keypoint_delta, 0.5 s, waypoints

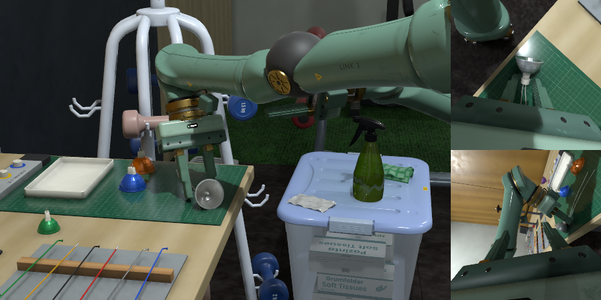R 80 284 1132, -94 3 -33, -9 93 35, 69. L -50 438 1085, 16 91 -39, -95 4 -31, 32. Camera 454, -1 32 95, 100 2 0

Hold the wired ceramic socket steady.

R500500500 L495433509494500496503500498
